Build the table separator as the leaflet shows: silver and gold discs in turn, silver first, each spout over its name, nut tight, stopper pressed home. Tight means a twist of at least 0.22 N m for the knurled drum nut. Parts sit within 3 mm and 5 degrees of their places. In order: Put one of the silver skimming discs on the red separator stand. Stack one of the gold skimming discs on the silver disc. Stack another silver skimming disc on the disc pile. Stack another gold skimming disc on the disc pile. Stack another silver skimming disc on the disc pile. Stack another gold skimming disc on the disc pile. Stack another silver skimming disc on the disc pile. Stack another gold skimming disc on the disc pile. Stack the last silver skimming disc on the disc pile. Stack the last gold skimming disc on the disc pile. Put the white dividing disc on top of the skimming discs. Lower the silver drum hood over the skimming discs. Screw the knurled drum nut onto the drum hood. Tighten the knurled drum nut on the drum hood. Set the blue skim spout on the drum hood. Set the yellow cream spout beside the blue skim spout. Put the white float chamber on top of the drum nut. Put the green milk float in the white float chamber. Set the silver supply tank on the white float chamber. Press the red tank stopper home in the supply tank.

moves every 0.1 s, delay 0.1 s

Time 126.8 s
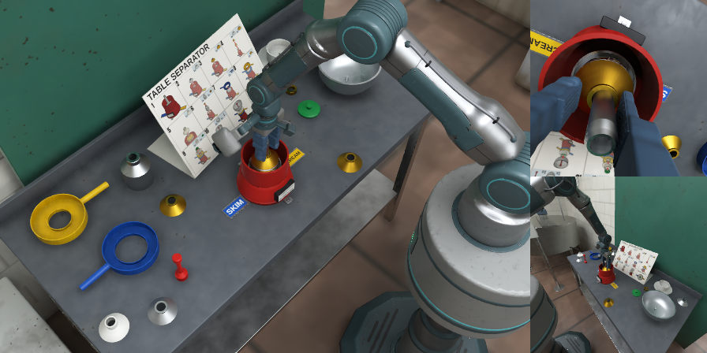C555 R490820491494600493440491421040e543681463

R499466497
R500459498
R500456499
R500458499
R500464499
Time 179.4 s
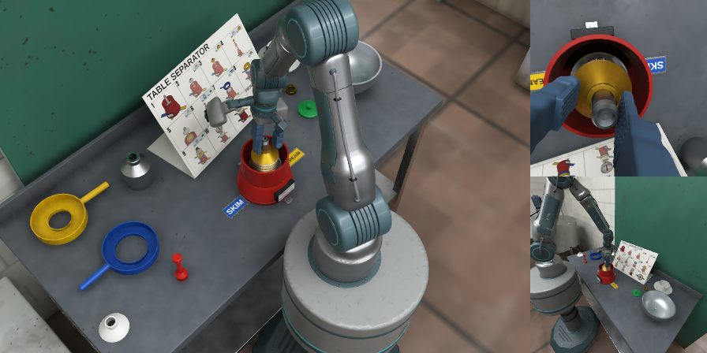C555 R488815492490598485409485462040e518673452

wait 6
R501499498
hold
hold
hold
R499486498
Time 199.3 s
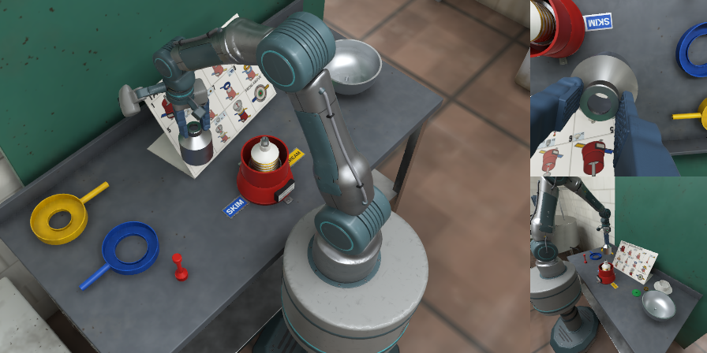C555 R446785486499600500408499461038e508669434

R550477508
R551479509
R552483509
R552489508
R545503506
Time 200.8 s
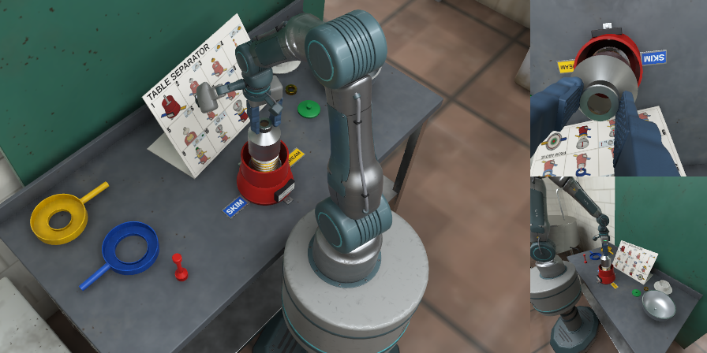C555 R488791492500600500408500461038e526664430

hold
R501501499
R501506499
R501515499
R501523500
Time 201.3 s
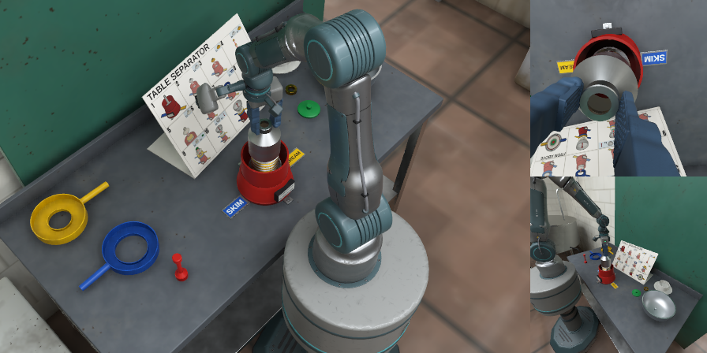C555 R488793492500600500408500461038e525665431

R501525499
R501522499
R501518498
R501516499
R500514499
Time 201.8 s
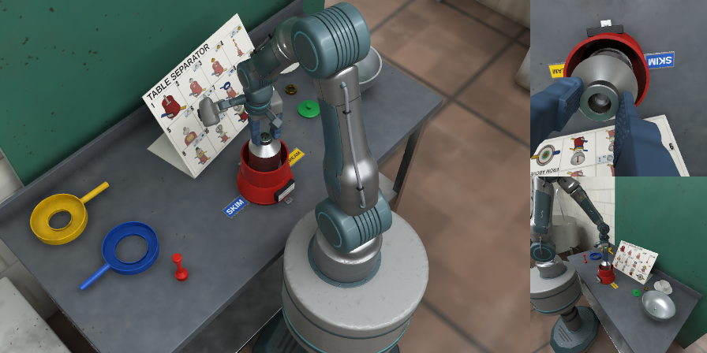C555 R488805492500600500408500461038e520668440

R500511499
R500506498
R501502498
R501500498500500500513
hold
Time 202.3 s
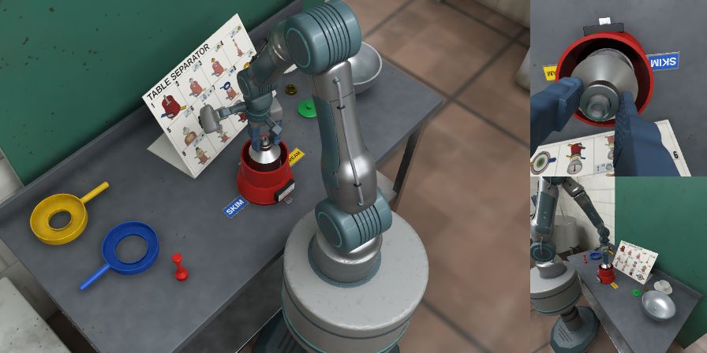C555 R488811492500600500408500461038e517670444

hold
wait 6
R500498499
hold
R500499498
R500499498
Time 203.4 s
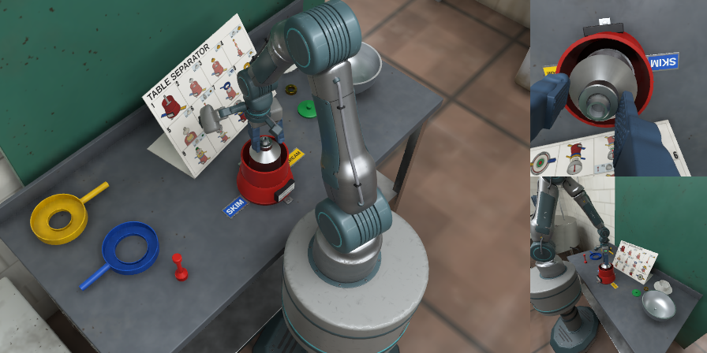C555 R488811492500600500408500461052e517670444

hold
hold
R499486498
R498474499500499500496
R500469505500496500500
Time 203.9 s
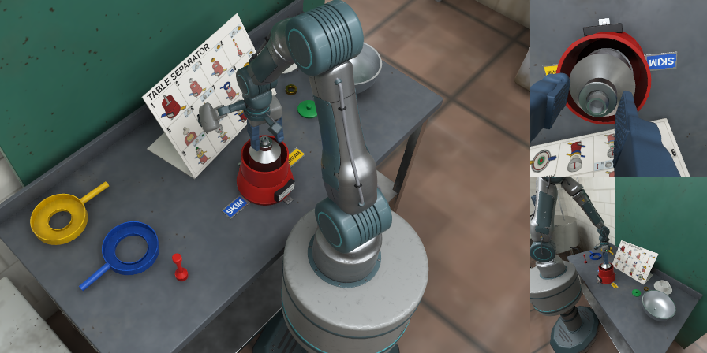C555 R487807492500600500408500461052e518669442

R504473515500492500500
R509483527499486500500
R513493537499479501500
R516499543499473501500
R517500546500470501500
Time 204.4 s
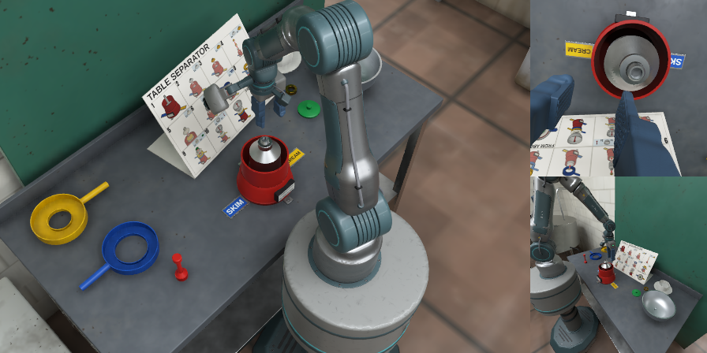C555 R491798505498600499422498438048e522668442

R517501548500470500500
R518503549500472500500
R518508549500474500500
R518514547500476500500
R517521545500478499500
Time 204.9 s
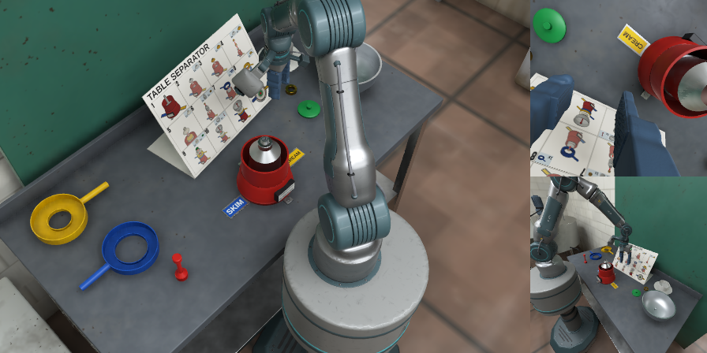C555 R501801531498600496463495407048e523677460

R516525543500479499500
R515529542500477500500
R515532540500476500500
R514534538500476500500
R513535537500477499500
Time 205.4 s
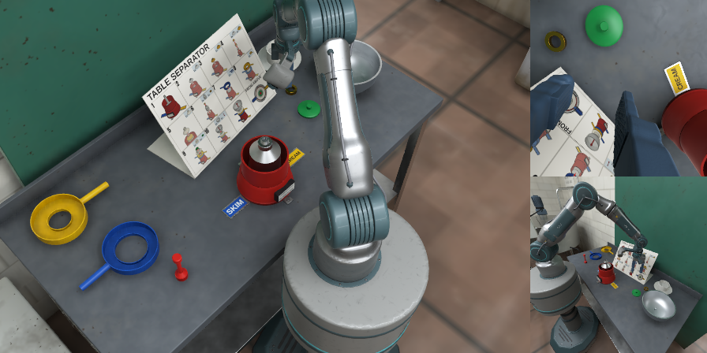C555 R509817555500600493505493400048e523694482

R513537535501478499500
R512539534501478500500
R512539533500479500500
R511538531500481499500
R509532525501485499500
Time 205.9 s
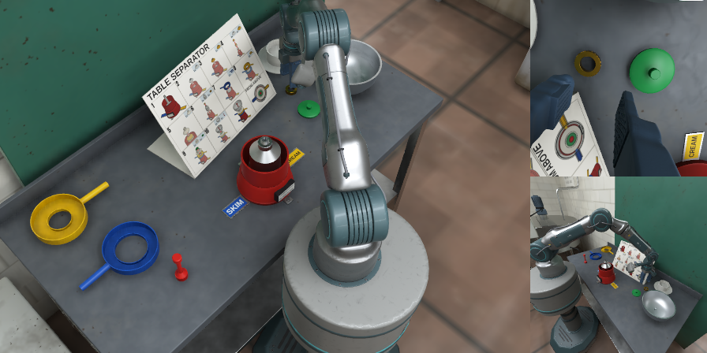C555 R516838574503600491544491411048e525718499

R506524518502489499500
R503512509502494500500
R500503502501498500500
hold
hold
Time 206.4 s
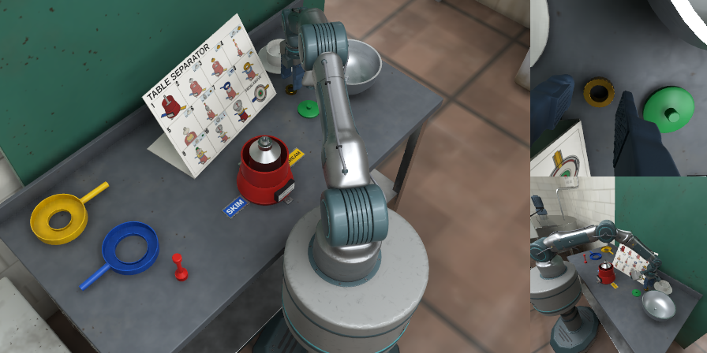C555 R518847581505600492556491418048e525732505

R498509498
R497518497
R497520497
R498513499
R500506499
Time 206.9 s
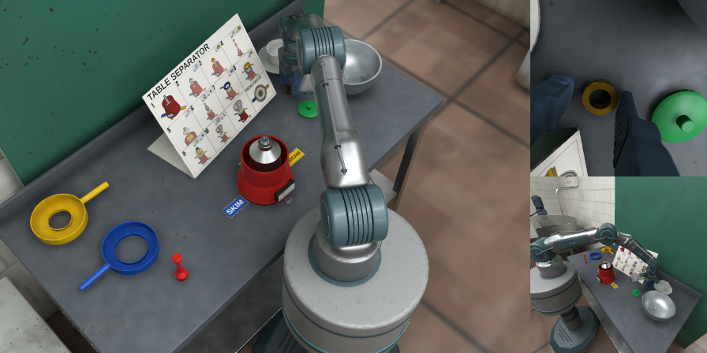C555 R517854581505600493556491418048e525736506

hold
hold
R500498499501500500477
hold
hold
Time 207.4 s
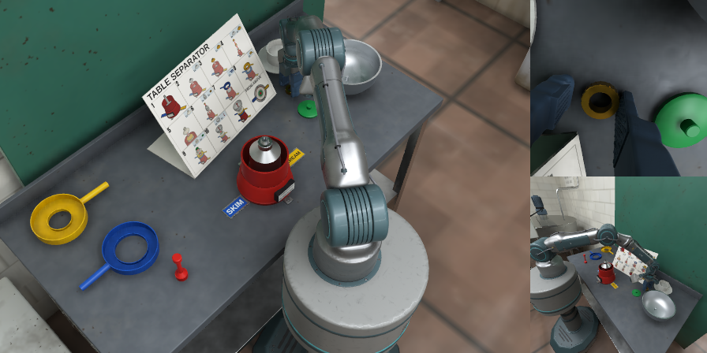C555 R517855581505600493556492418045e524738507

hold
hold
hold
R500488497
R500477493500499500500
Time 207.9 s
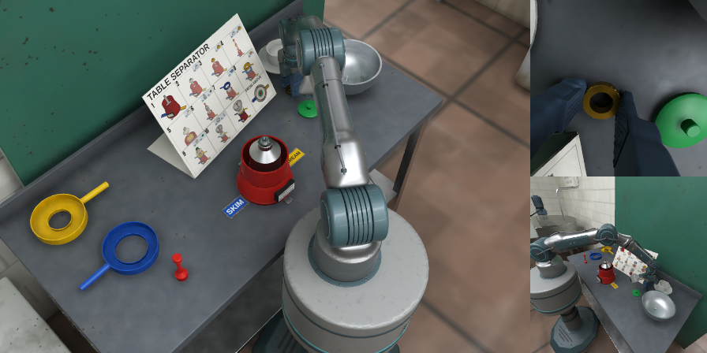C555 R517855581505600493556491418036e524738507

R497469481500494500500
R494468467500487500500
R491466459500484500500
R491466457499483500500
R491467457498482500500
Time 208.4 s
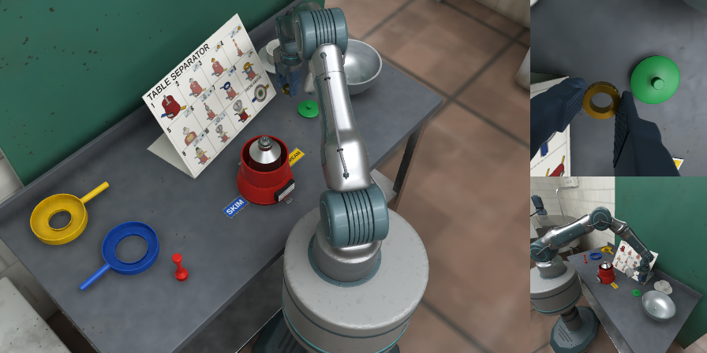C555 R514839567506600495571493430036e523717498

R491467457499481500500
R491467456499480499500
R491467456499481499500
R491467456499484500500
R491467456499486500500
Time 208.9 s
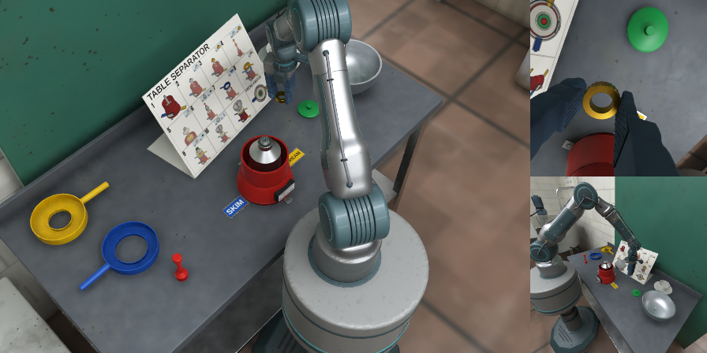C555 R509822544508600497591491459036e520694481

R491468456499487500500
R491469456499487500500
R491469455499486500500
R491470455499484500500
R490472455499481500500
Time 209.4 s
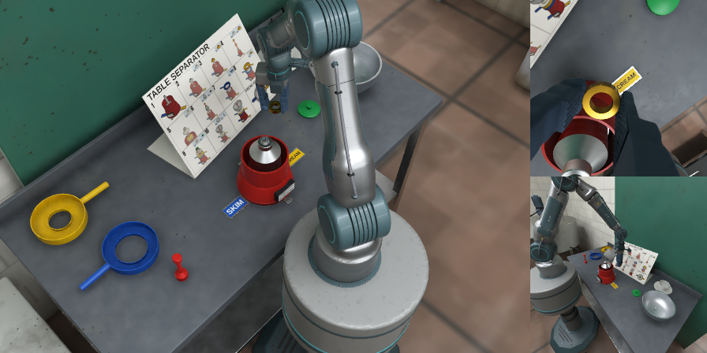C555 R504806521509600499598491483036e521677460

R490476456499480500500
R490483455499482500500
R490491456499485500500
R491505467500489500500
R494515480500493500500
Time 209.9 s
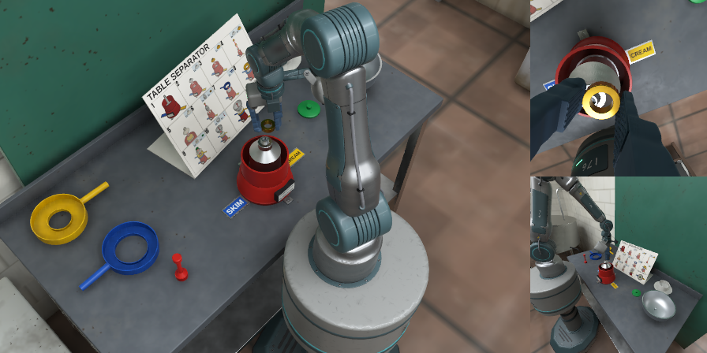C555 R499798498509600502598491515036e524667438

R497512492499496500500
R500504497
hold
hold
R500500499500500501500
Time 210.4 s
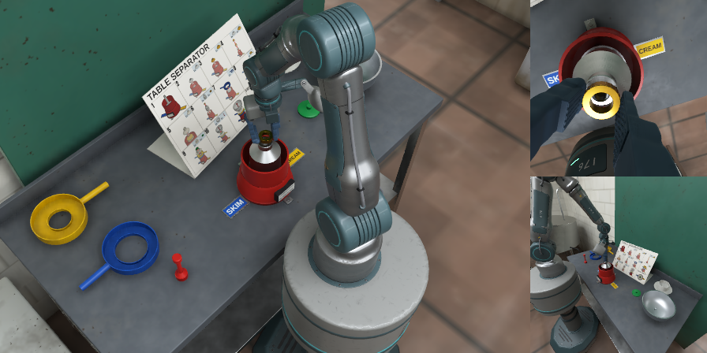C555 R498803494509600501597491520036e522667439

R499502499500500502500
R499504499
R500504499
R501504499
R501504499
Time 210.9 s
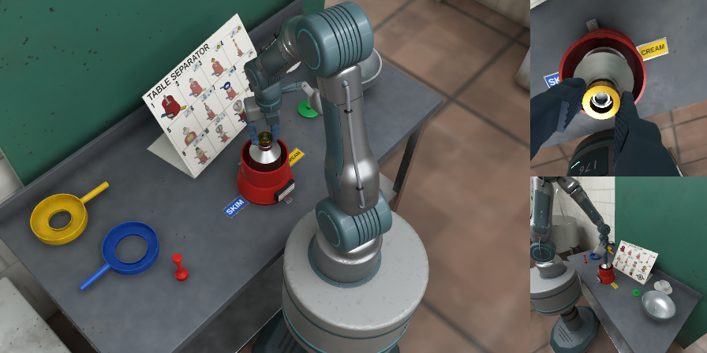C555 R497805495507600501598493520036e522668440

hold
R502500498500500500500
hold
hold
R502500494500524500500
R501500491500548500500
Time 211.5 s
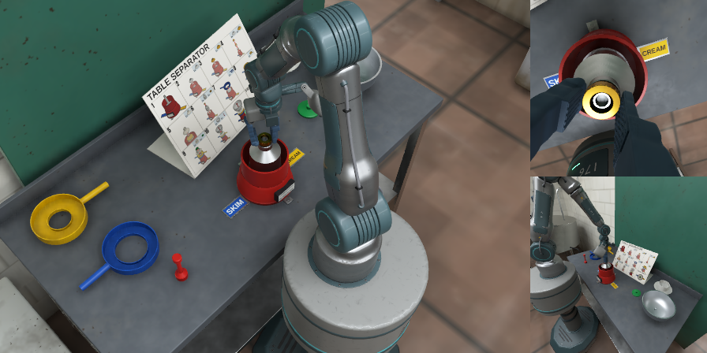C555 R497806494507600501598493517036e522668441

R500500489499557501500
R498500490499558501500
R496500491499558501500
R495499492499558501500
R494499494499559501500
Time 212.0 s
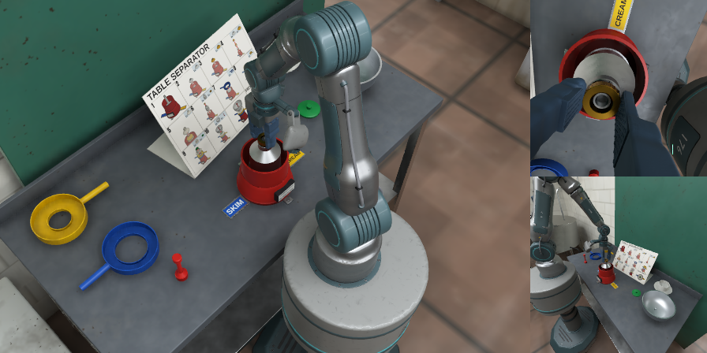C555 R495806490505600495563493423036e521668441

R493499496500559501500
R493499498500558501500
R493499500500558501500
R494499502500559501500
R494499503500559501500
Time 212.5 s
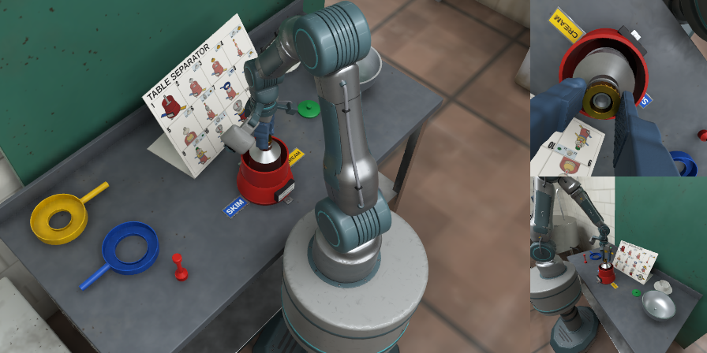C555 R491806490498600494462494408035e521668441

R496499505500558501500
R497499506500558501500
R499499507500559501500
R501499507500559501500
R503499507500558501500
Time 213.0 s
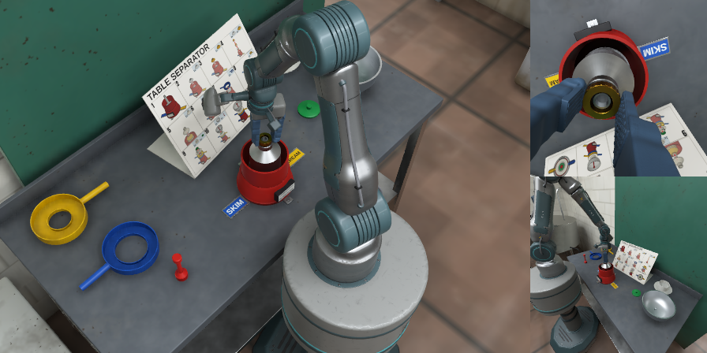C555 R488806493494600499401494491035e521668441

R505499507500558501500
R507499506501558501500
R508499505501558501500
R509499503501558501500
R510498502501558500500
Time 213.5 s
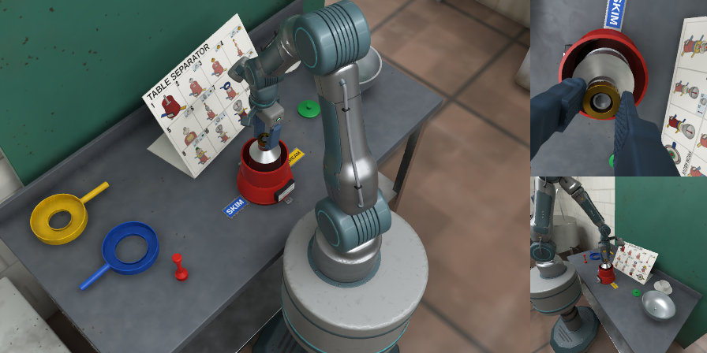C555 R490806498496600505445494583035e521668441

R511498500501558500500
R511498498501558500500
R511498496500558500500
R509499495500550499510
R504499499501511499500
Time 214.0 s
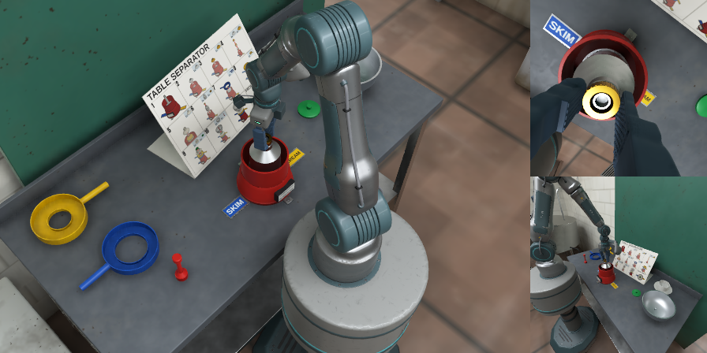C555 R495806498502600506546494589036e522668441

R498499503502469499500
R494499504502448499500
R492499502502444499500
R491499500502444499500
R490499496501444499500
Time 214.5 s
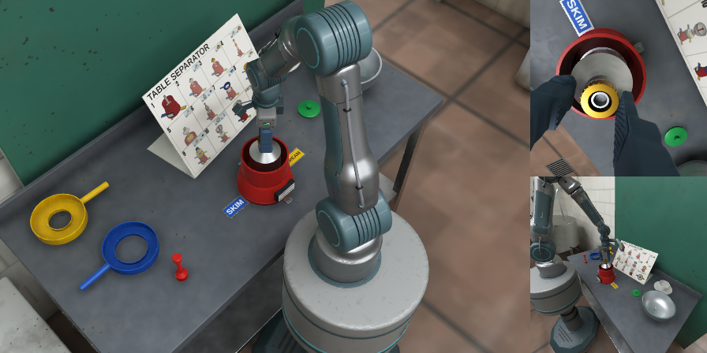C555 R492806499498600508485492599046e522668441

R491498494501444500500
R493498492500445501500
R495498490500445500500
R496499489500445500500
R498499488500445500500
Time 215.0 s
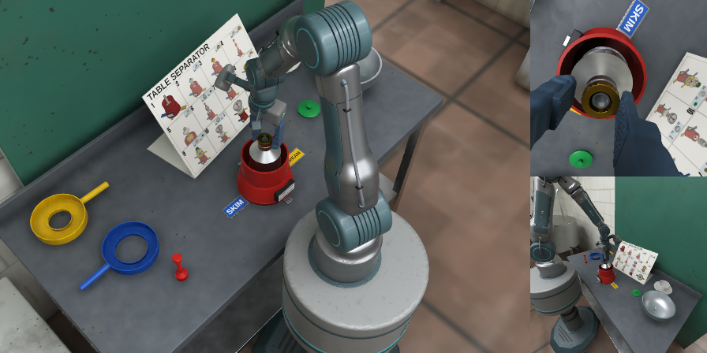C555 R488806496493600503407492537046e521668441

R500499488500445500500
R502499489500445501500
R504499489500445500500
R506499490500445500500
R508499491500445500500
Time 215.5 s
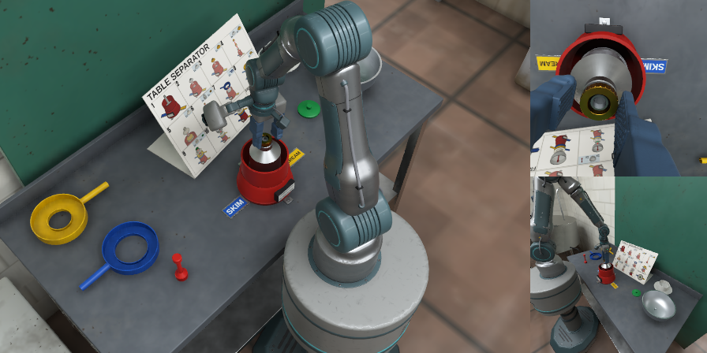C555 R488806490494600495421492440046e521668441

R510499493500445499500
R510499496500445499500
R510499498500445499500
R511499499500445499500
R511499501500445499500
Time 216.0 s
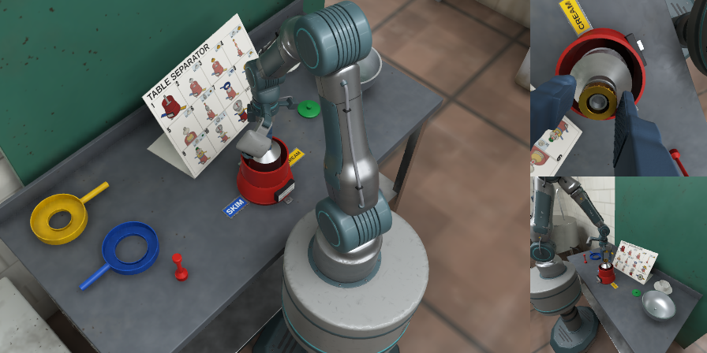C555 R493806488501600492511492401046e521668441

R510499503500445499500
R508499505500445499500
R507499507500445500500
R505499508500445500500
R504498509501445499500
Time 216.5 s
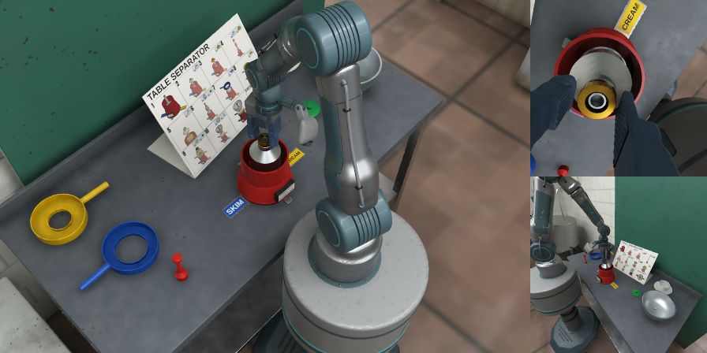C555 R498806491507600496591492459046e521668441

R500498509501445499500
R498499508501449500500
R498499504501468500500
hold
hold
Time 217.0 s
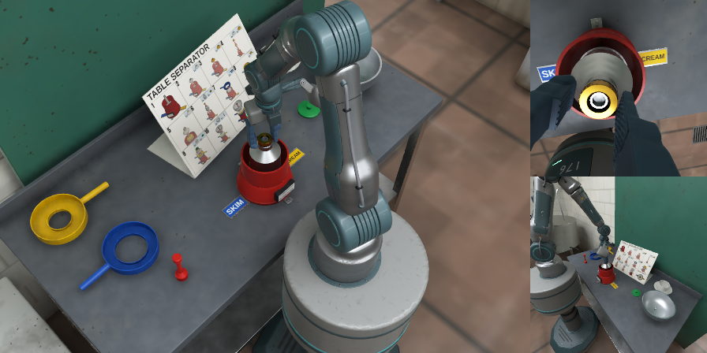C555 R498806496508600503593492537046e521668441

R501499499500500500500
hold
hold
R500499494500523500488
R501499490500546500500
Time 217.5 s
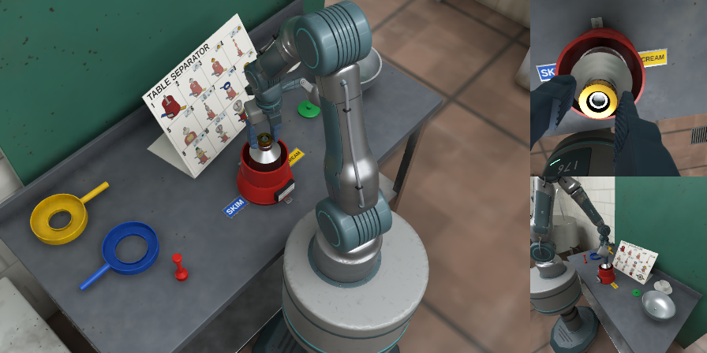C555 R498806495508600503594492534046e521668441

R500499489500555500500
R499499490500556500500
R499498490499555500500
R497499491499555501500
R496499492500555501496
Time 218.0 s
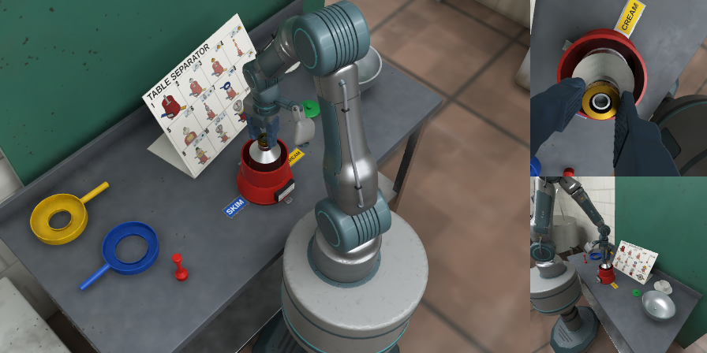C555 R496806491507600495578492438036e521668441

R494499493500556500500
R494498495499556500500
R493498496499555501500
R493499498499555501500
R493499500500556501500
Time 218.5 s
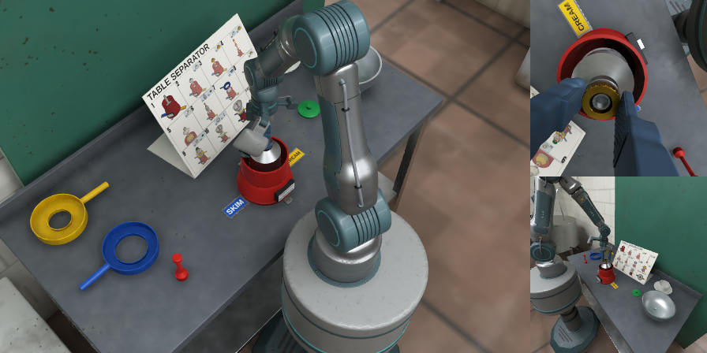C555 R492806489500600492487492401036e521668441

R494499502500556501500
R495499504500555501500
R496499505500555501500
R497499506500556501500
R499499507500556501500
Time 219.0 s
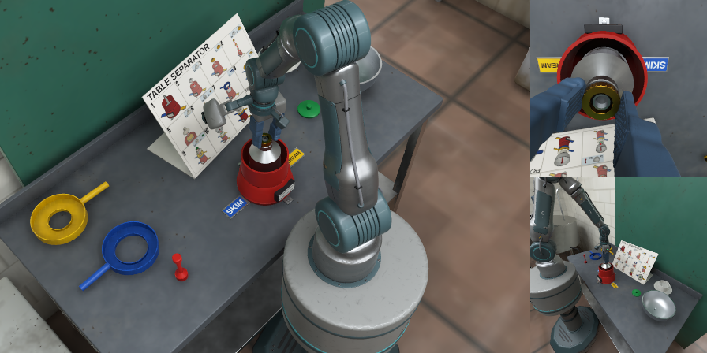C555 R488806492493600497409492460036e521668441

R501498507500555501500
R503498507500555501500
R505499507500556501500
R506499506500556501500
R508499505501555500500
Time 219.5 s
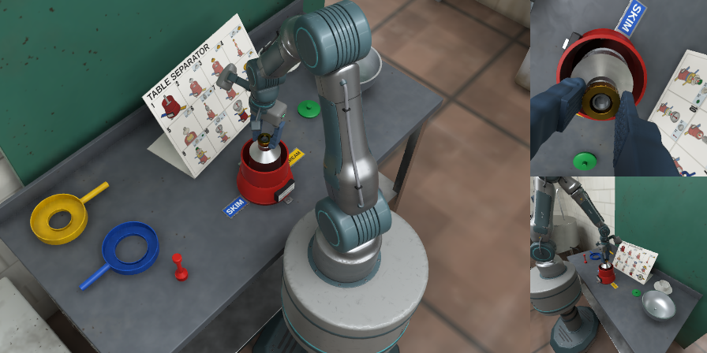C555 R489806497493600504420492559036e521668441

R509499504501555500500
R510499502500555500500
R511499500500555500500
R511499498500555499500
R511499496500555499500
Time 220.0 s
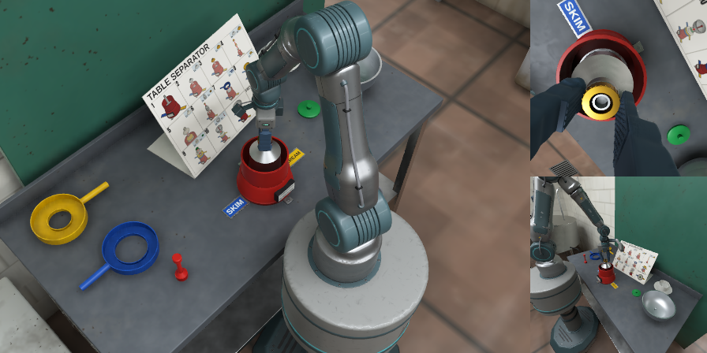C555 R493806499500600508509492599036e522668441

R509499496500547499510
R504499499500509499500
R498499503500468499500
R492499503500448500500
R489499501500444500500
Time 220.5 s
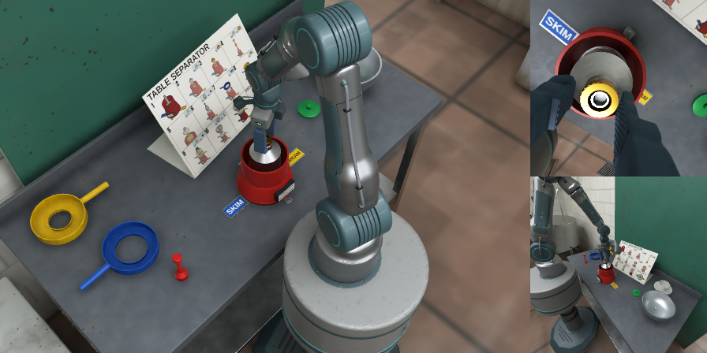C555 R494806499502600508526492596046e521668441

R490498498500444500500
R491498496501445500500
R492498494501445500500
R492499491500445500500
R494499490500445500500
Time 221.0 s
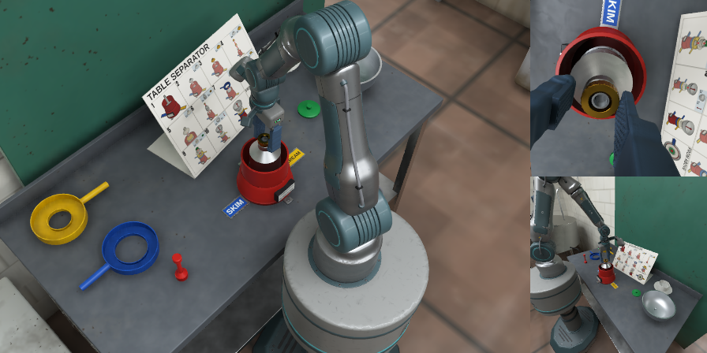C555 R489806498494600506430492571046e521668441

R496499490500445500500
R498498489500445501500
R500499488500444501500
R503499488500444500500
R504499489500445499500
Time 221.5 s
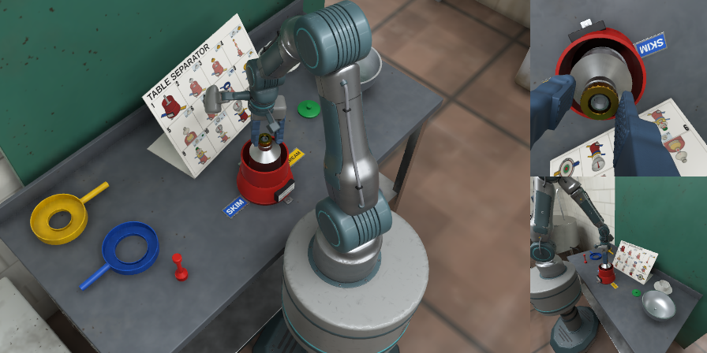C555 R488806492492600498403492476046e521668441

R506499490500445499500
R508499492500445500500
R510499493499445500500
R510499495499445499500
R510499497500445499500
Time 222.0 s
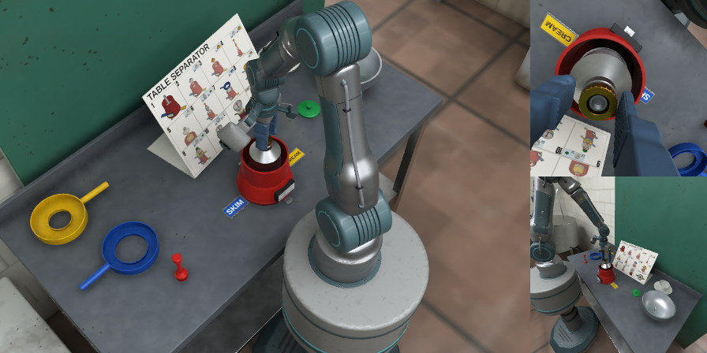C555 R491806488498600492471491405046e521668441

R510499499500445500500
R511499501500445500500
R511499504501445499500
R509499505501445499500
R507498506500445499500
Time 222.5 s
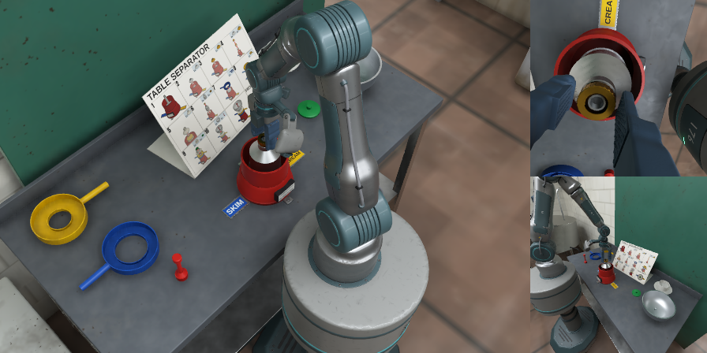C555 R497806490506600494567492426046e521668441

R505498508500445499500
R503499509501446500500
R500499509501446500500
R498499508501449499500
R498499505501468500500
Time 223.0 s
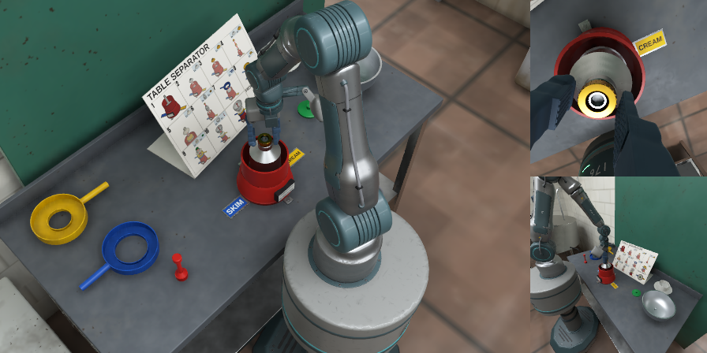C555 R498806495508600501598492518046e521668441

R499499501501488500500
hold
R501498498
R501498498500505500487
R501499495500523500500
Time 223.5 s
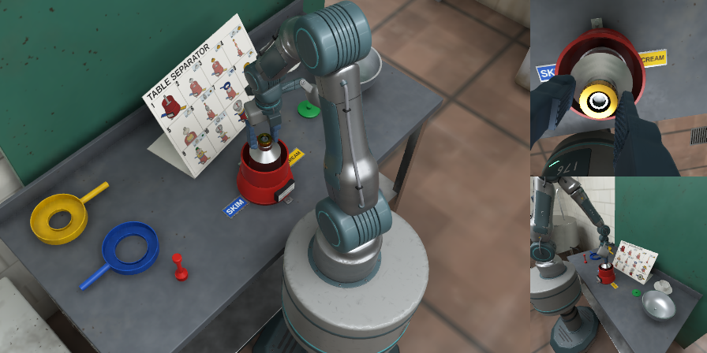C555 R498806496508600504593491537046e521668441

R501499491500544500500
R502499489499554500500
R500499489499555501500
R498499489500555500495
R497499490500556500500
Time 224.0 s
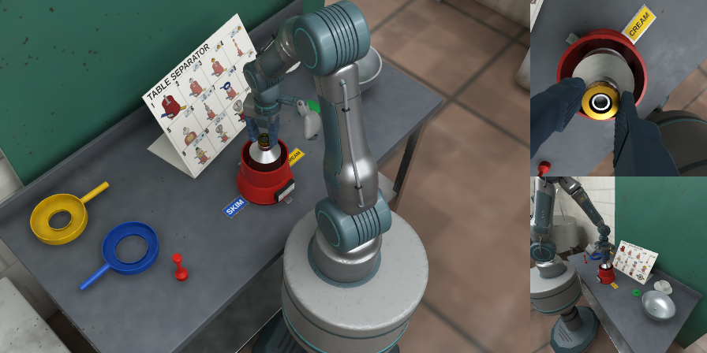C555 R497806492508600497589492456037e521668441

R495499491499556501500
R494499493499556501500
R493499495499556501500
R492499496499556501500
R492499498499555501500
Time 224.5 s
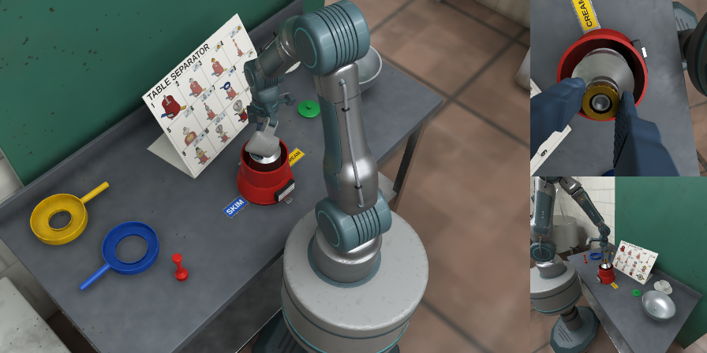C555 R493806489501600492507492401036e521668441

R493499500499555501500
R493499502500556501500
R494499504500556501500
R495499506500556501500
R497499507500556501500
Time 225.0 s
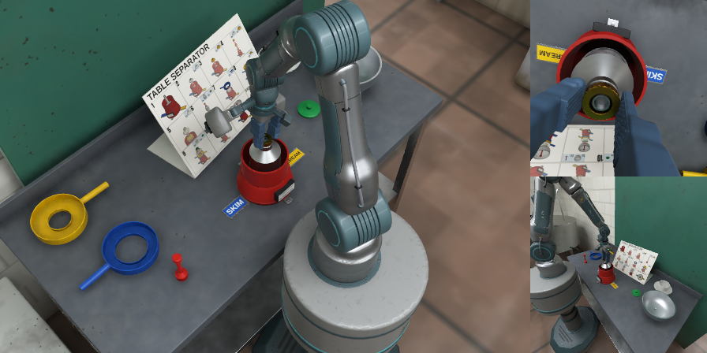C555 R489806491494600495419492442036e521668442

R499499508500556501500
R501499508500556501500
R503499508500555501500
R505499508501555501500
R507499507501556500500
